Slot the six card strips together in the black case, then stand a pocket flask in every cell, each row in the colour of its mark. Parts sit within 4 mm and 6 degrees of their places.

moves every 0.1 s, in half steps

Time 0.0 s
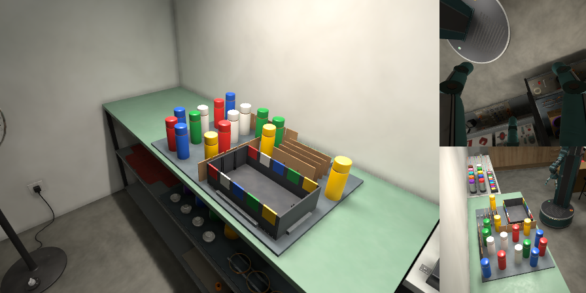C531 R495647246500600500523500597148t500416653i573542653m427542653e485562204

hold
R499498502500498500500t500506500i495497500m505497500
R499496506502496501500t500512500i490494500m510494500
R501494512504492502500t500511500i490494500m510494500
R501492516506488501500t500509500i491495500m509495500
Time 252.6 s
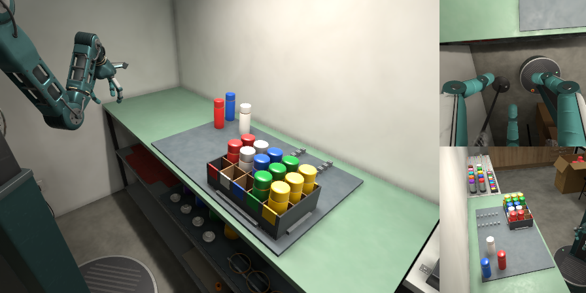C531 R386590504500600505508505400075t500454652i540523652m460523652e376580436

B562500500
B567500500
B569500499
B568500499
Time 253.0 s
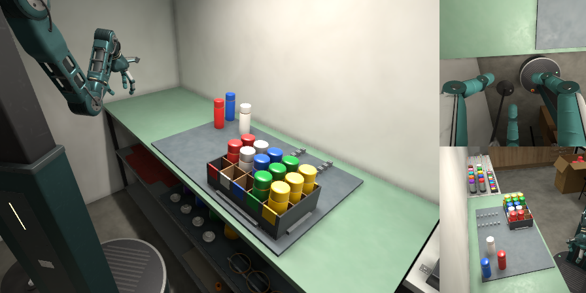C531 R391590532500600505508505400075t500454652i540523652m460523652e381580462

B566500499
B561500500
B554500500
B544500500
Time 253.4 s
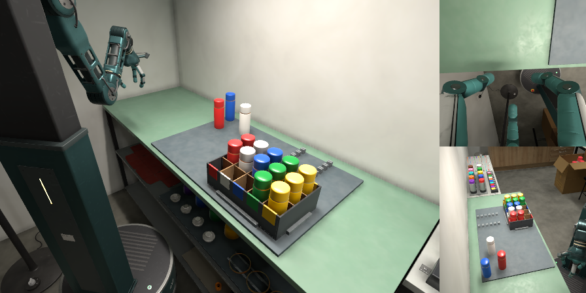C531 R395590556499600505508505400075t500454652i540523652m460523652e385580487

B533500500
B520500500
B508500499
B501500493
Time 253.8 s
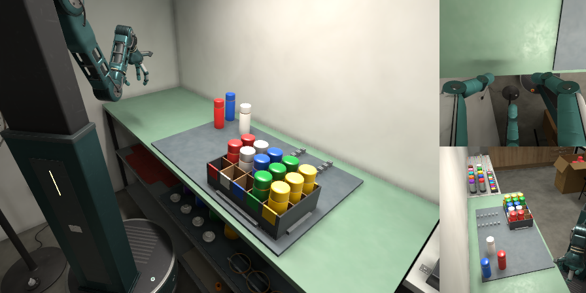C531 R397590563499600505508505400075t500454652i540523652m460523652e387579497

B499500482
B500500468
B500500456
R505502504 B500500445
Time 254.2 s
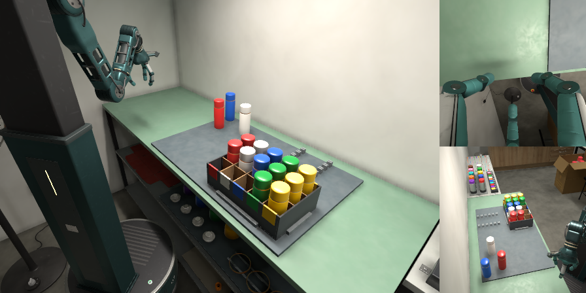C531 R407590560500600505499505400075t500454652i540523652m460523652e390580496

B500500436
R502498496 B500500428
B500500423
B500500419
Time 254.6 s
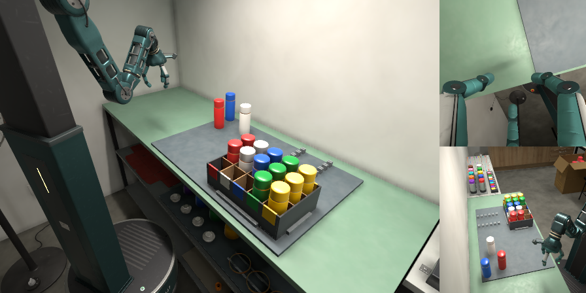C531 R430590551501600505478505403075t500454652i540523652m460523652e399579492

B500500417
B500500417
B500500420
B500500425
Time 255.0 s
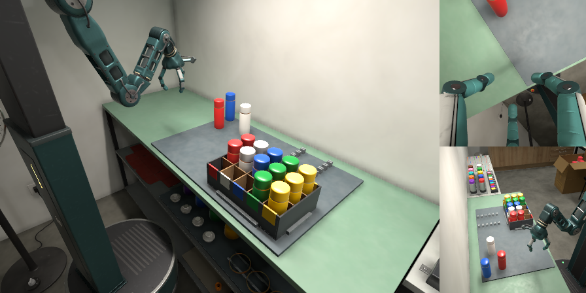C531 R452590536502600505456505410075t500454652i540523652m460523652e409580485

B500500431
B500500440
B500500450
B500500461
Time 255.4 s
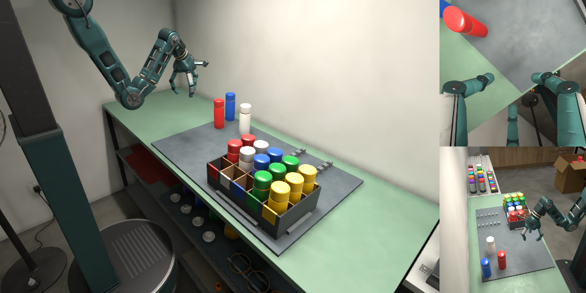C531 R465590522503600504442505419075t500454652i540523652m460523652e414580479

R499500502 B500500472
B500500486
R498500504
hold
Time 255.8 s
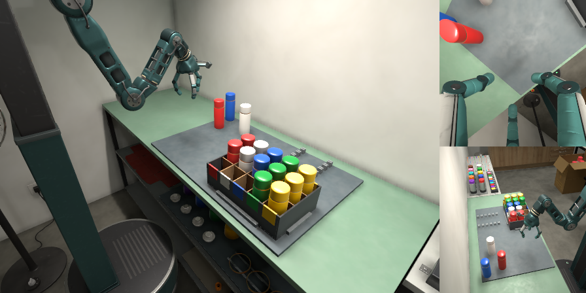C531 R468590519503600504439505421075t500454652i540523652m460523652e416579477

R499500502
hold
hold
R513498515501500498500
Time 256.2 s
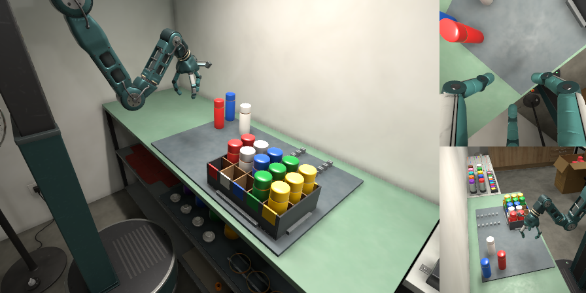C531 R468590520503600504439505421075t500454652i540523652m460523652e416579477

R528498538504500497500
R552496567506500496500
R569494588507500495500
R581492603507500495500
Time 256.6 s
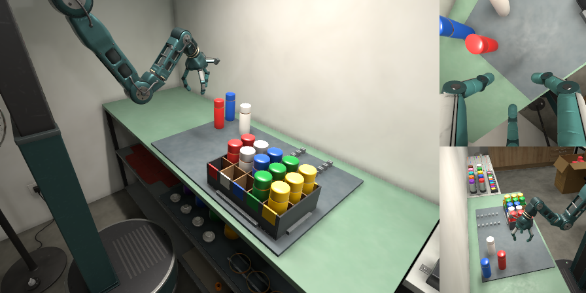C531 R479589534506600508439510421075t500454652i540523652m460523652e422576484

R584492607508498493500
R586492608511498492500
R586492608511500492500
R586490608511500492500
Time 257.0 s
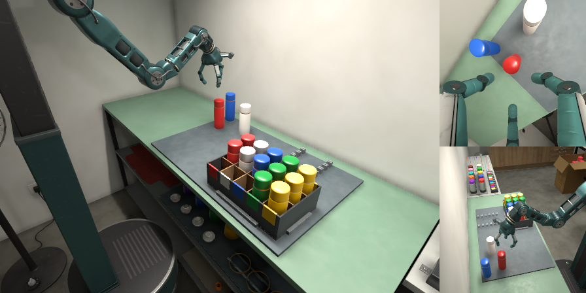C531 R496587556509599513440516421075t500454652i540523652m460523652e434565496

R583490609511500492500
R581492603511500492500
R576494596509500491500
R561494576508498493500
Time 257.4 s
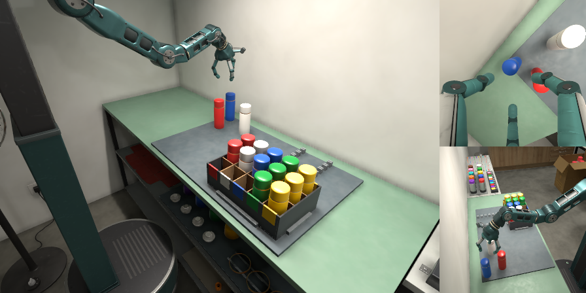C531 R512586577514597518442523422075t500454652i540523652m460523652e444548508

R541494553
R523496526504500497500
hold
hold
